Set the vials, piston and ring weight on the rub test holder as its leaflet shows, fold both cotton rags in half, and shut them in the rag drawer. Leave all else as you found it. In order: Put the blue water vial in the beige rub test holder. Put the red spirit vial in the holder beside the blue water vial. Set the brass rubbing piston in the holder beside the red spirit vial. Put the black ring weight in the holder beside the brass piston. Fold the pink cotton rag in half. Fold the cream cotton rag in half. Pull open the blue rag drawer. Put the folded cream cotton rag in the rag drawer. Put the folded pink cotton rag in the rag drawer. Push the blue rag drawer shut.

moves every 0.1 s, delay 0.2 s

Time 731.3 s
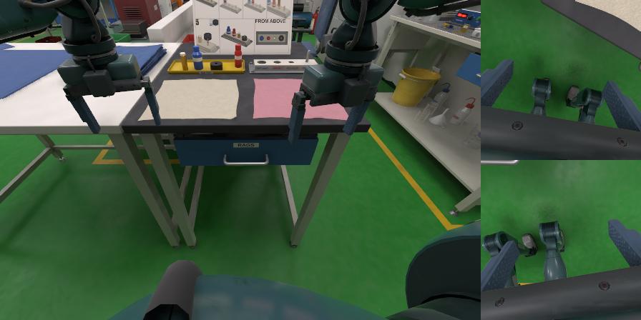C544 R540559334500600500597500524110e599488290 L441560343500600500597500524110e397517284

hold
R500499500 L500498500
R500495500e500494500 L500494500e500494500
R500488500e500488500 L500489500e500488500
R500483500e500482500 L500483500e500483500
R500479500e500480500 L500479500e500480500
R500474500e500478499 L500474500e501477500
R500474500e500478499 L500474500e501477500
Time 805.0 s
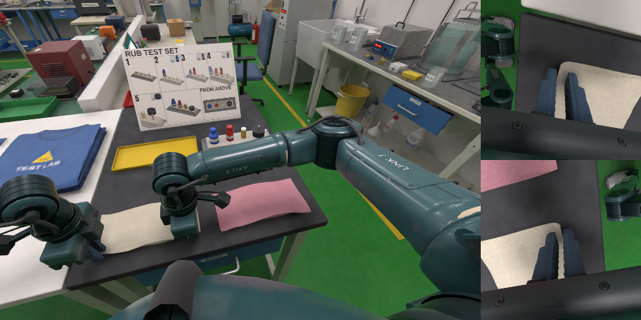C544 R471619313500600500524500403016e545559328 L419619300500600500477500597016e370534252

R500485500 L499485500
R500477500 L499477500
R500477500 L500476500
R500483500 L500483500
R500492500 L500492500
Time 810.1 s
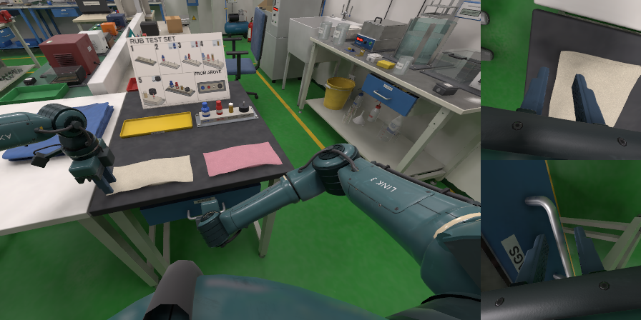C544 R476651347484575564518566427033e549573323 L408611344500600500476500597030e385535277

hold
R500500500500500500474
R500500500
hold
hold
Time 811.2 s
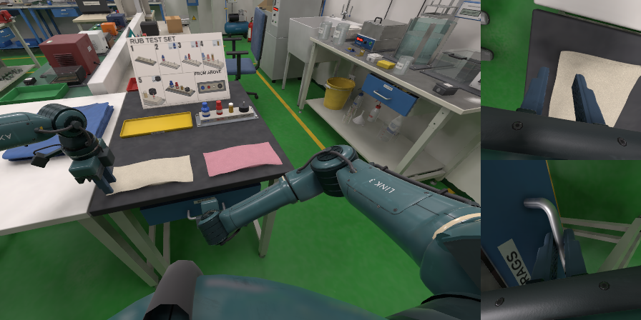C544 R476652347483575564519566428010e549573323 L408611344500600500476500597030e385535276

R509500466493501499500
R510501461490501498500e505499501
R511501457487500497500
R512501454485500497500
R512501452485501497500
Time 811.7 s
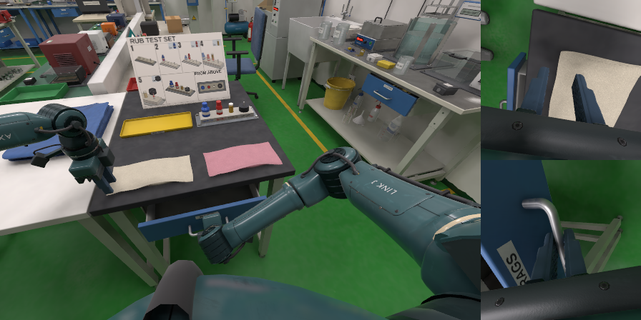C544 R480652329487583554521556420010e551574323 L408611344500600500476500597030e385535277

R513501451485501497500
R513501451484501497500
R512501453485501497500
R511501456486501497500
R511501459487501498500
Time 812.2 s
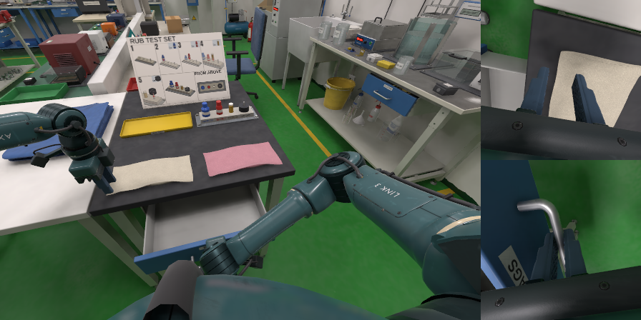C544 R487652304493595530524531408010e554577321 L408611344500600500476500597030e385535277

R510501462488501498500
R508501468489501498500
R506501475491501499500
R503501487495501500500
R501501495
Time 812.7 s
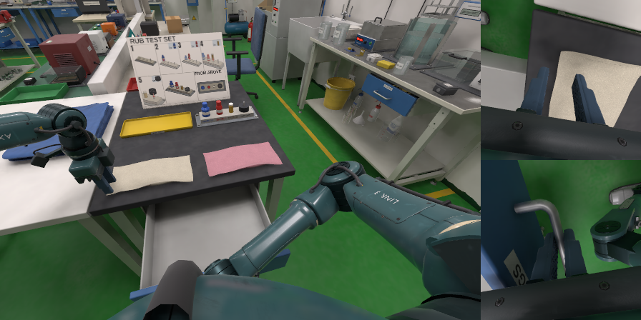C544 R491653286497599512525512404010e555581319 L408611344500600500476500597030e385535277

hold
hold
R500501500500501500516
hold
hold
hold
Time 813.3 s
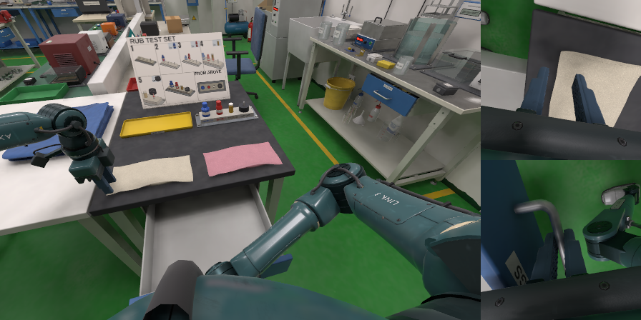C544 R491653285498599510525510404018e555581318 L408611344500600500476500597030e385535277

R500492500500500501504e499494504
R500479499499500500500
R500465499
R500454502
R498449509499500500500
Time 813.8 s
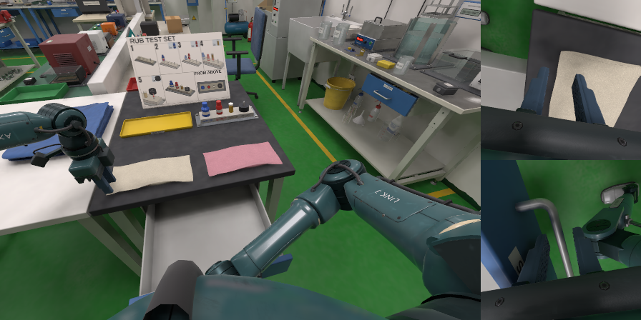C544 R491647284497600509524510403030e554577321 L408611344500600500476500597030e385534277

R496448518
R493452528498500499500
R490458536
R486466543498500499500
R482474548
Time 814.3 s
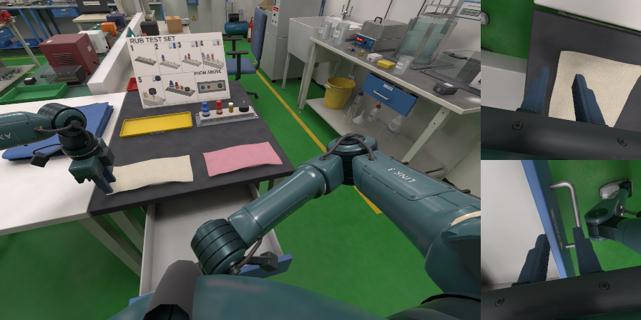C544 R489621293498600507524507403030e556563327 L408611344500600500476500597030e385534277

R479483551498500499500
R476490552
R473496552499500500500
R472500552499500500500
R472502552499500500500
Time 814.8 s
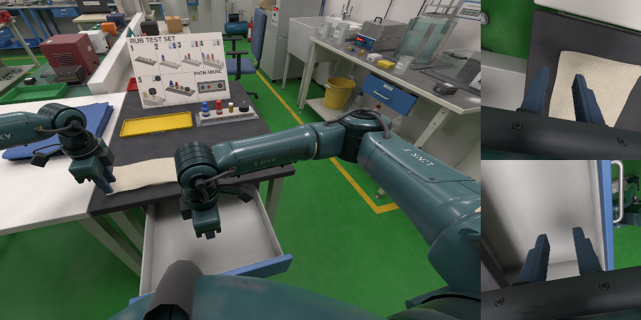C544 R479611318499600503524503403030e553555329 L408611344500600500476500597030e385534277

R473502552499500500500
R473502550
R474501548500500500500
R477501542
R482502534
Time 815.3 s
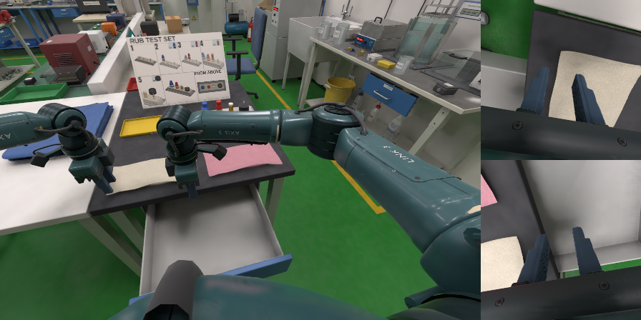C544 R465611345500600500524500403030e537553328 L408611344500600500476500597030e385534277

R488502523501500500500
hold
R498500503
hold
hold
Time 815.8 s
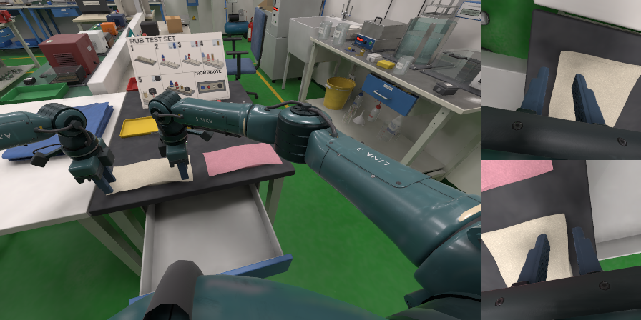C544 R459612357500600499524499403030e527552325 L408611344500600500476500597030e385534277

R500506499 L500505500
R500515499 L499515501
R499520500501501500500 L498521501501500500500
R498519500 L498520501
R499514499501500500500 L499515500
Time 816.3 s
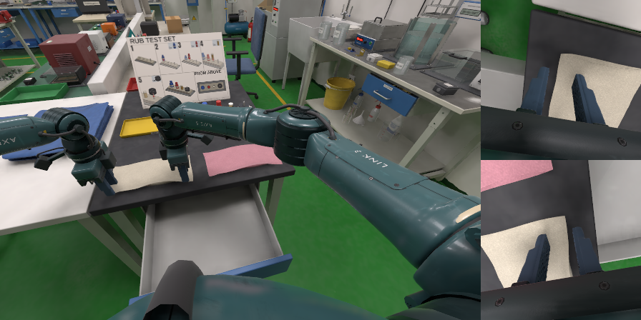C544 R459616357500600500524500403030e526554324 L408616344500600501476500597030e385537277

R500509500 L500509501
R500507500 L500507500
R500506500 L500506500
R500505500 L500505499
hold
R500504501499500500470 L500504501499500500470
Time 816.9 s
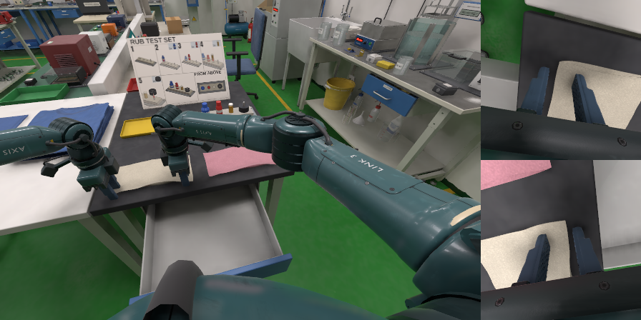C544 R458619358500600502524502403030e525555324 L407619345500600502475498597030e385539278

R499504504 L499504504
R498504506 L498504505
R499504506 L498504505
R499504506 L499504504
R499503504 L498504505
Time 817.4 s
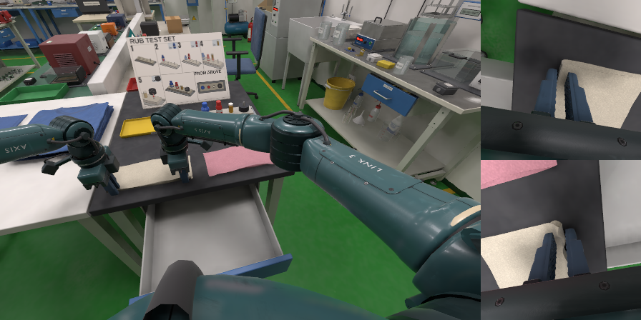C544 R458619359500600502524502403005e523555323 L407619347499600502475498597005e387539279

R500504504 L499504504
hold
hold
L499503502
hold
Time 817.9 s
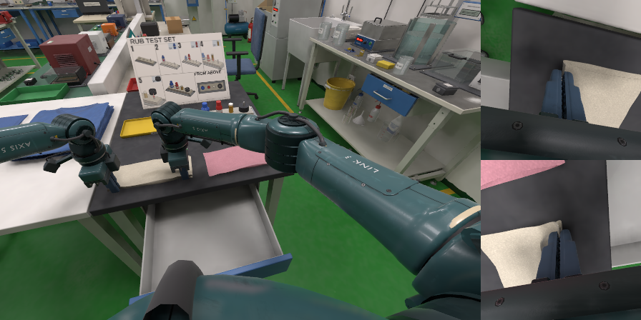C544 R457619360500600501524501403002e522555323 L407619348499600501475499597002e387539280

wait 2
R500491503 L499490503
R501476504 L501476504
R505461504499500500500 L506461504499500499500
R511453503 L512454503
R519452502 L520452503
R528455501499500499500 L528454502499500500500
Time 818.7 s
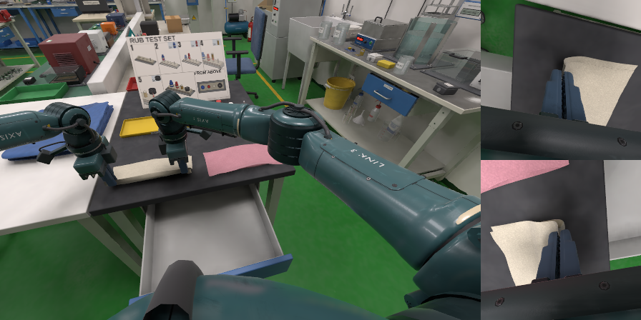C544 R459608361500600501524501403002e526548325 L408608349500600500475500597002e387533279

R538462496498500499500 L538461496498500500500
R544472491 L544471490e512481508
R549485484498500499500 L548485483498500499500e510485506
R550498478497500499500 L549497479
R547513476 L547513477498500499500
